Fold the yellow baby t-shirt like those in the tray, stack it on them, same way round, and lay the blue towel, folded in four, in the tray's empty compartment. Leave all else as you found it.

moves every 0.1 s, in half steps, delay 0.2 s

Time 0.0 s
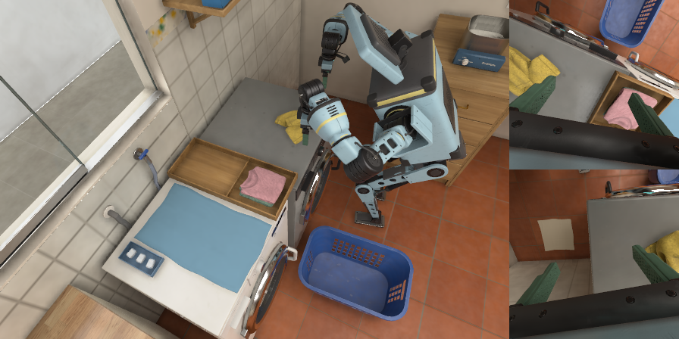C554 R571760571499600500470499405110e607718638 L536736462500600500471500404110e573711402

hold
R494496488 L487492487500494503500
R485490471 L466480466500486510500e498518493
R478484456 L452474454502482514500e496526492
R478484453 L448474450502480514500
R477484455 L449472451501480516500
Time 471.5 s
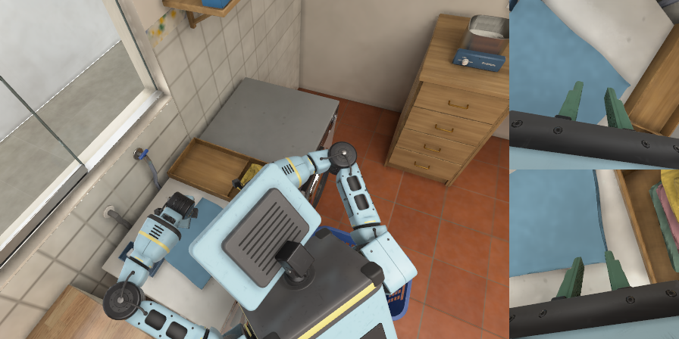C554 R464768391462592505556519581033e557716413 L413762389481594529515474595034e392715303

R473500479500492500500 L473500467500492500500 B501500481
R476500482499492502500 L476500469500492500500e489500469 B501500481
R477500485499492502500 L479500471500492500500e492494471 B501500482
R478500483500494500500 L479500471500494500500e491500473 B501501483
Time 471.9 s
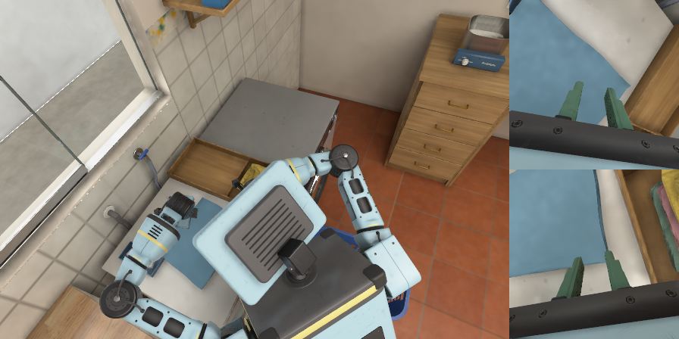C554 R463768391462592505556519581033e558716410 L413762389481594529515473595034e389716305

R478500483500494500500 L478500473498494499500 B500501484
R478500486500494500500 L479500474498494499500 B500500485
R483500487500494500500 L483500477500494500500 B501500486
R486500489500496500500 L485500481500494500500 B501500487
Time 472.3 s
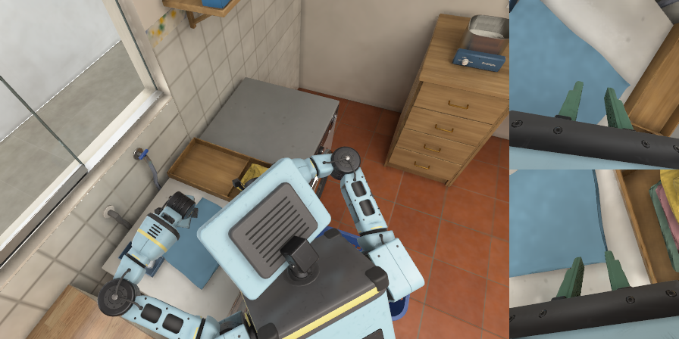C554 R463768391462592505556519580033e559717408 L413762389482594529515474595034e387716306

R483502489500496500500 L483500482500496500500 B500500489
R486500489500496500500 L486500482500496500500 B500500490
R489498489500496500500 L488498483500496500500 B501500491
R489500494 L490500487 B501500492
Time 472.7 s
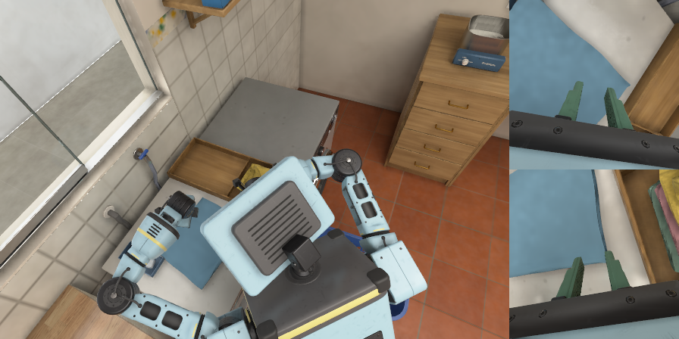C554 R464769391462592505556519580033e560717406 L413762389482594529515474595034e386717307

R491502496500498500500 L492502491500498500500 B500500493
R494500495 L493500492 B500501495
R495498494502498501500 L494498491500498500500 B500501496
hold
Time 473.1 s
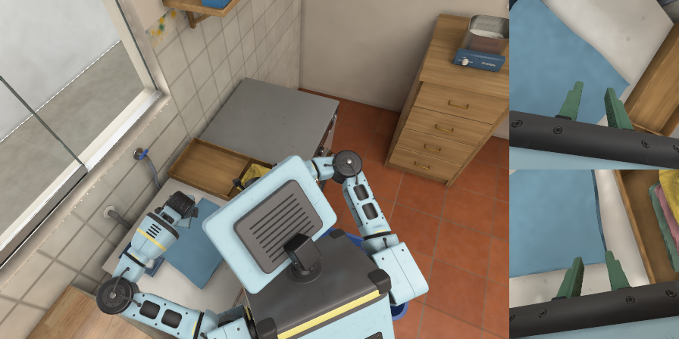C554 R464769391462592505557519580033e560717405 L413762390482594529515473595034e385718308

L498502499 B500500499
L500500500
R500500500
hold
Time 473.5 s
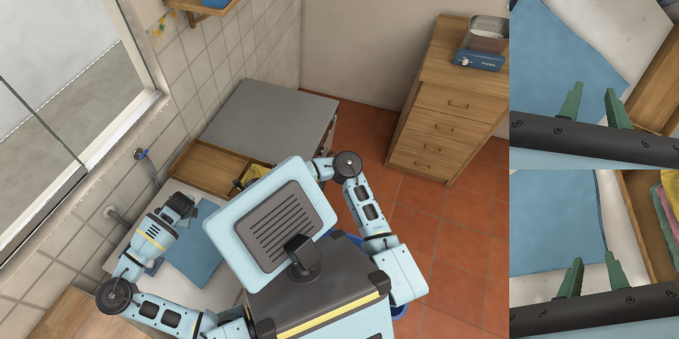C554 R464768391462592505557519580033e560717404 L413762389482594529515473595034e385718307

hold
L500502503
R500504500 L506508515492506504500
R498508499 L511514528485512506500
R500510500500498500500 L513516535481514508500
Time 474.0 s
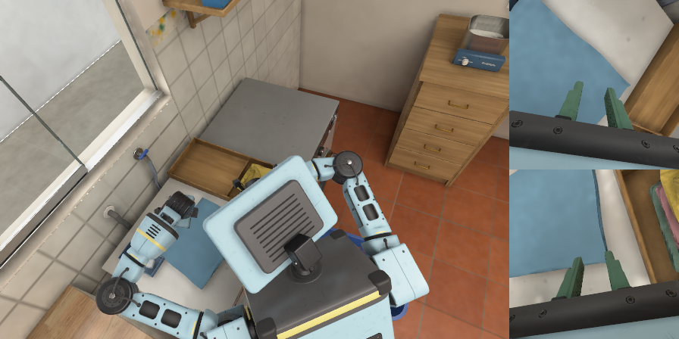C554 R464768391462592506557519580033e560717404 L413762390482594528515474595034e385718308

R498510499 L512518534481514508500
R498508499 L512516534483514509500
R498508499 L512516534483514509500
R500510500500498500500 L513516535484516508500
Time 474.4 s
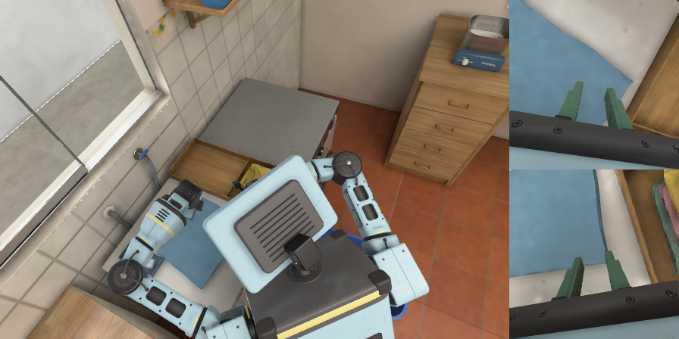C554 R463771391462592505556519581033e559718405 L416766398478596516528491596034e391717322

R500510497 L512518534484516508500
R500510497 L512516534483514509500
R498510499 L512516534483514509500
R500508500 L511514528488512506500
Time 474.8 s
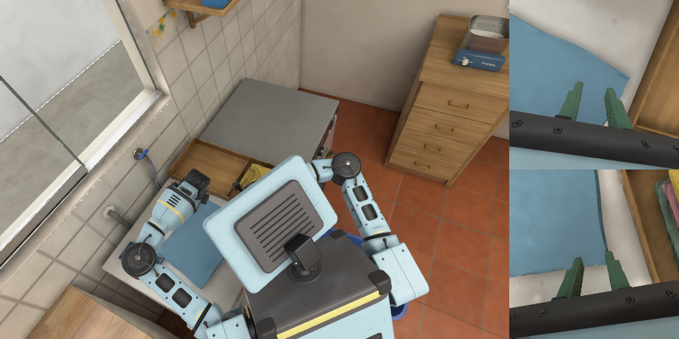C554 R463772390462592505555519581033e559719405 L418769405474596507538504592034e397717331

R500508500 L509514524493508502500
R498508499 L509514522495508504500e523500523
R498508499 L510514520496508505500
R501506498 L510512520498508503500
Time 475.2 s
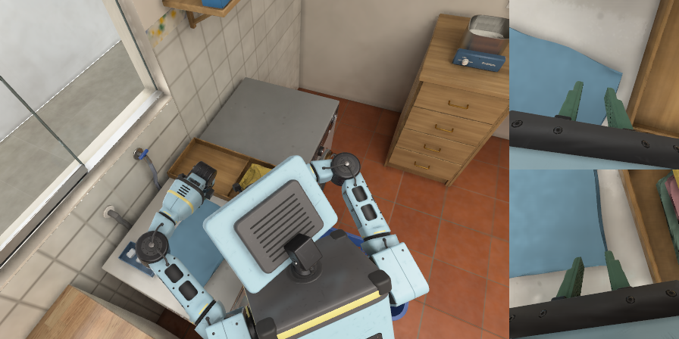C554 R463775390462592505555519581033e559721405 L421773411470595501546514588034e406718342

R500506497 L509514522496508502500
R498508499 L509514522495508504500
R498508499 L508512519495508504500
R500504500 L504508511
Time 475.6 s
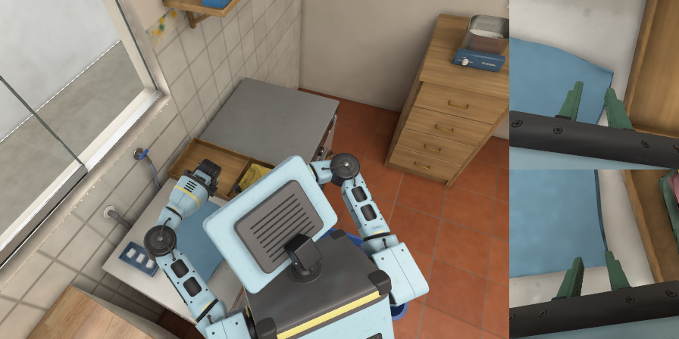C554 R463776390462592505555519581033e559721405 L423776415468595500550517585034e409719345

hold
L500500500
hold
R500502500 L502502501
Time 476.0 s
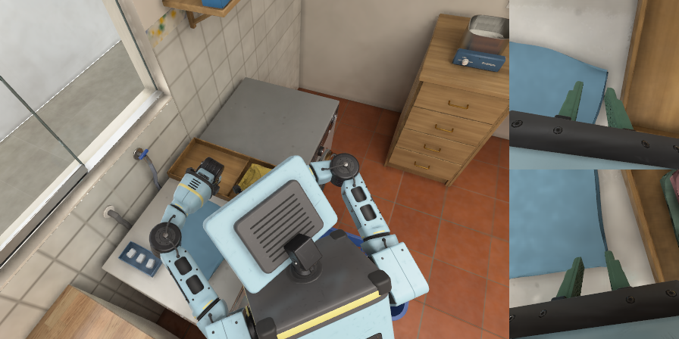C554 R463777390462592505555519581033e559722405 L424777417467594499552519583034e412720348

R500512500 L500510500
R500522500498498499500 L500522500
R500526503 L500528500
R500526503500500500500 L500528500
R502526501 L500526500
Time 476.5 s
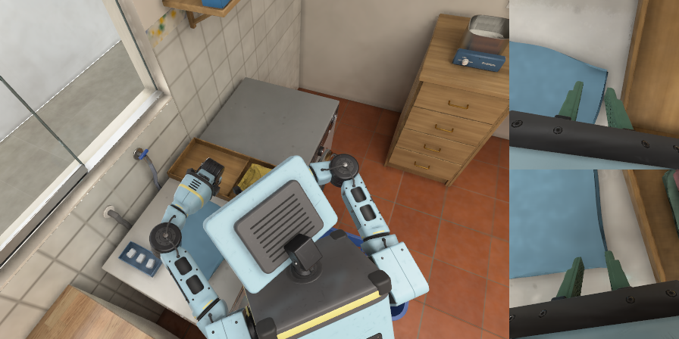C554 R463780390462592504555519582033e558724405 L424780418467594499552519583034e412722348

R500524500 L500524500
R499516502 L500516500
hold
hold
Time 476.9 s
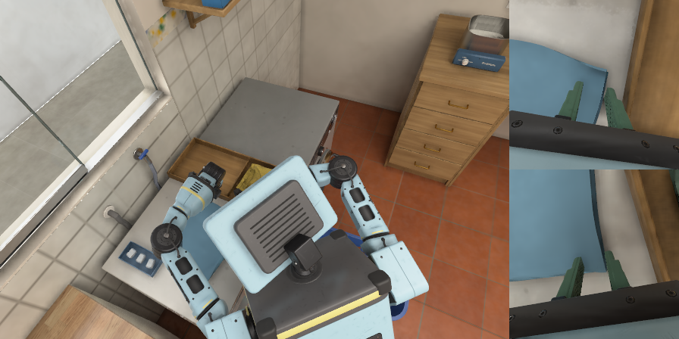C554 R463785390462592504555519581033e558727406 L424786418467594499552519583034e412725349

hold
R500504500 L500502500
R500508500 L500506500
R500508500 L500508500
R500508500 L500508500
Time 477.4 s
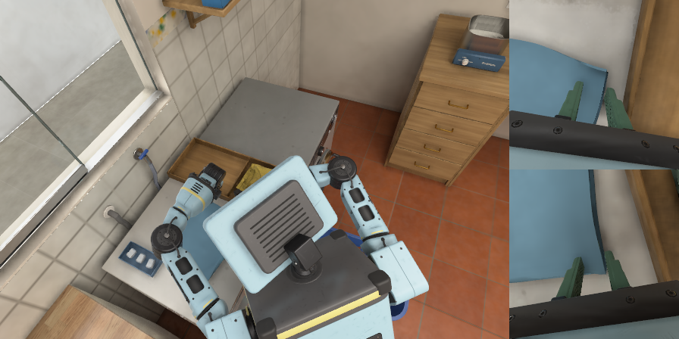C554 R463786391462592504555519581033e558727406 L424786418467594499552519583034e412725349

R500508500 L500510500
R500508500 L500508500
L500506500
hold
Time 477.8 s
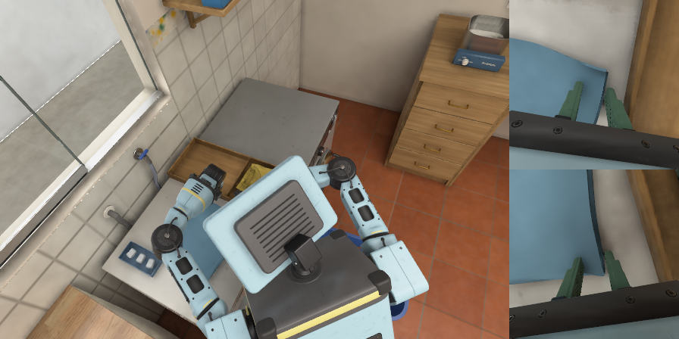C554 R463788391462592505555519581033e558728406 L424788418467594499552519583033e411726349

hold
R500506497499500502495 L498504499500500500494
R498506496499500502490 L497504498500500500490
R496506495 L498504496
R495504494498500499497 L496504495498500499496e498494496
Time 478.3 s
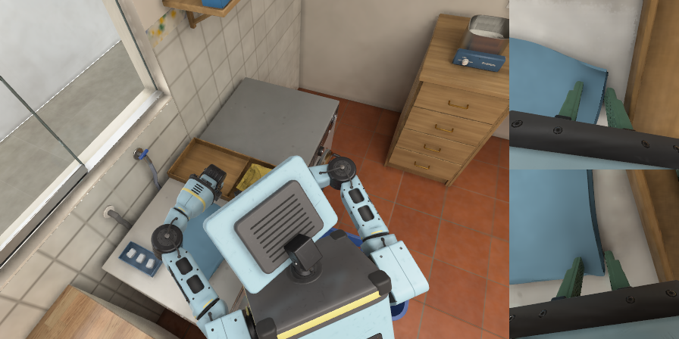C554 R463788391461592505555519582029e558728406 L424788417467594499552519583029e411726349

R495506494
R495506494500500500492 L495504496500500500494
hold
R498504496500500500496 L497504498500500500495
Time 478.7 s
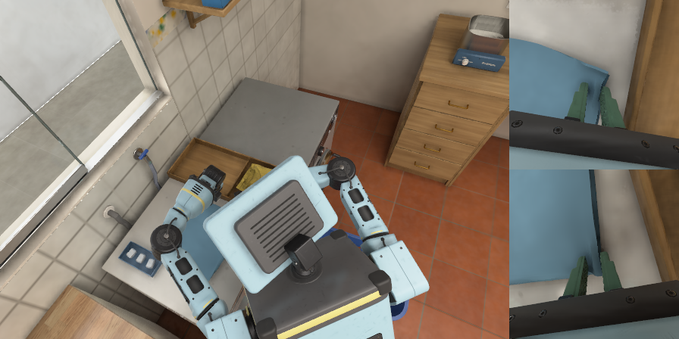C554 R462788390462592505555519581021e557728406 L423788417467594499552519583020e411725348

R498506496 L497504498
R498506496498500499496 L495504496500500500496
R498506496 L495504496
R497508498 L497506498
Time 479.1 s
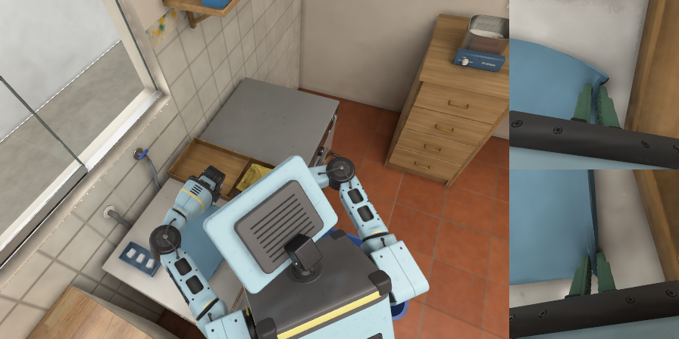C554 R462788389461592505555519581010e557728406 L423788416467594499552519583010e410725348

L495506496
R498508496
hold
hold
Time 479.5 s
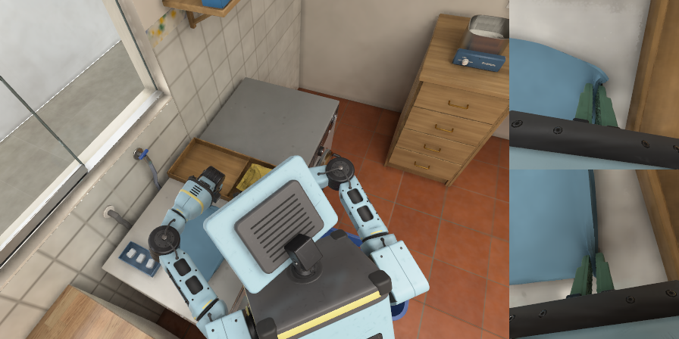C554 R461788389461592505555519581008e556728406 L423788415467594499552519583006e409725347

hold
R498500499 L494500498
R497494498 L494492498
R497488498 L494486498
R497484498e497486498 L496482499
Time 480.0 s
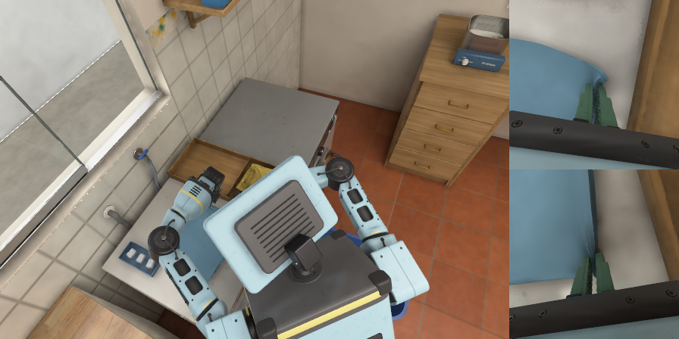C554 R461788388461592504555519581008e556728405 L423788415467594499552519583006e409725347

R498482499e496484495 L497482498
R498482499 L497482498
R497482498 L496484499
R497484498 L497484500
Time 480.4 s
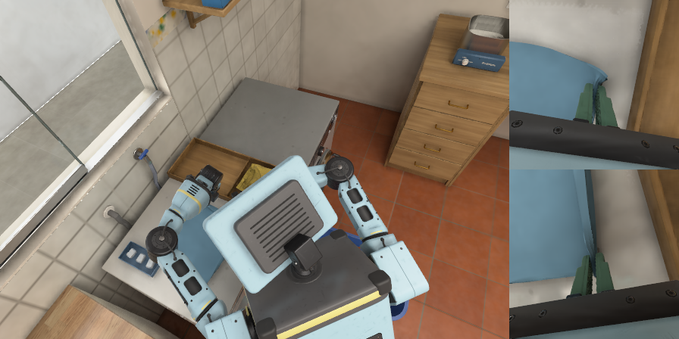C554 R460784388462592504555519581008e555725405 L422784414467594499552519583006e408723346

R498492499 L498490499
L500496500
hold
hold
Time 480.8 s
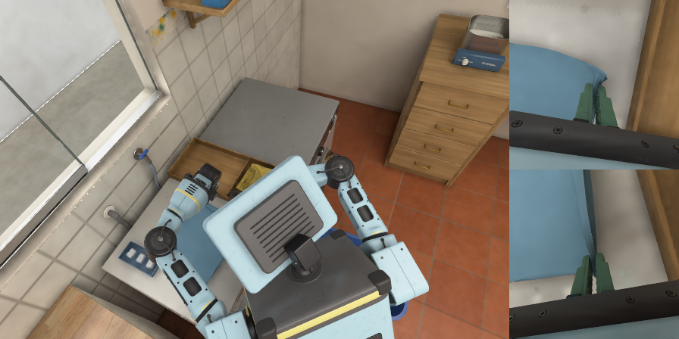C554 R460781387462592504555519581008e555724404 L421781414467594499552519583006e408722345

R503484510503500500500 L503486510
R507468518 L507470518503500500500
R507464520504500498500 L507462520
R506466522 L505464519504500501500
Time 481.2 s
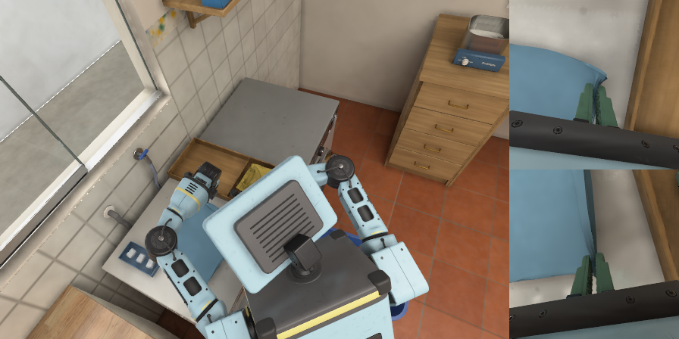C554 R460779389462592505555518581008e555723404 L421779416467594499552519583006e409722346

R503466520504498498500 L503466520506500499500
R503466520 L500466520506500499500e512480501
R500466520504500498500 L498466519506498499500
R500466520504500498500 L498466519508498499500
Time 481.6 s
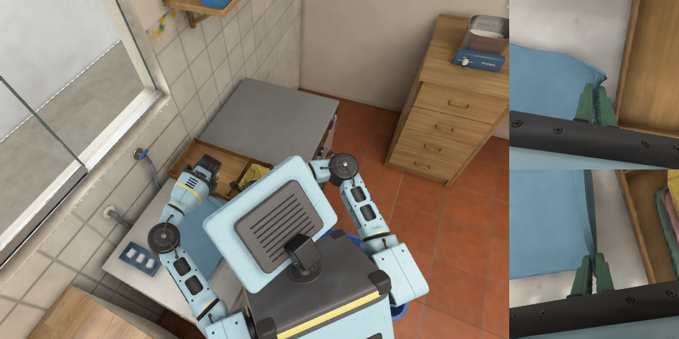C554 R461771393463593507555515582008e557719404 L422771420468595502552516584006e412719347

R497466518504498498500 L498466516508500499500
R497468518506498499500 L495468516507500500500
R494468518504500501500 L492468517507500500500
R491468518504500501500 L489468517508498499500
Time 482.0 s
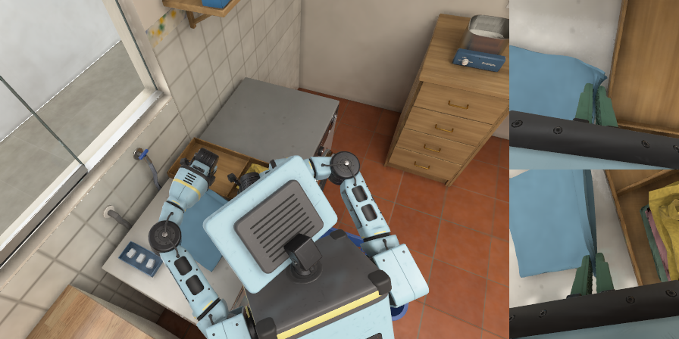C554 R461764397464593510554512583008e557716403 L422764423468595507552511585006e414715347

R487468520506498502500 L485468519511498499500
R481470521508498503500 L481470518511498499500
R479470524508498503500 L475470519511498499500
R476470525506498505500 L474470521513498500500
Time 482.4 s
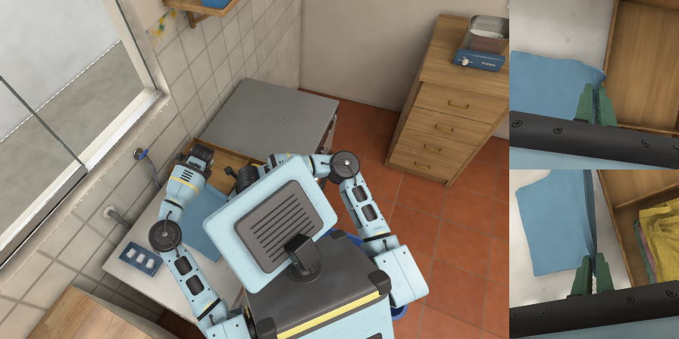C554 R459757401463592513553510584008e556713402 L419757427469594513551505586006e415713347

R473470525508498506500 L471470521514496501500
R471470525508498506500 L469470521514496501500
R471470525508498506500 L466470522514496501500e500490497
R470472523508498506500 L467472520513496500500e501488496
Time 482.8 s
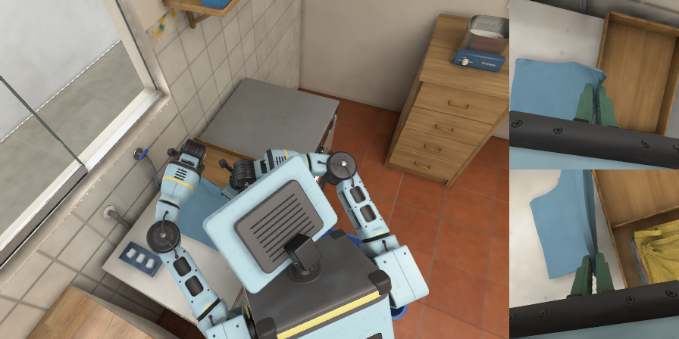C554 R453750408459589518552507585008e552711400 L413750432469592522548495587006e414712346

R482482514506498505500 L480482513508498499500
R494494505
L500500500502500501500
hold
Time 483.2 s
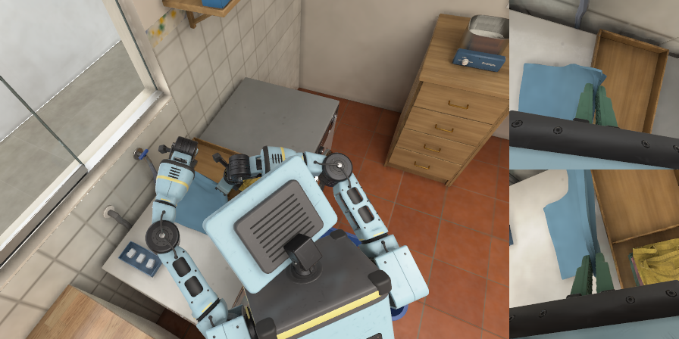C554 R449746411456587521550505586008e549710398 L408746435469591527547490588006e414710346

hold
hold
R488484509504498505500 L488484509507498500500
R477468517507498510500 L475468516514498501500
R474460521510498513500 L469460517518496499500
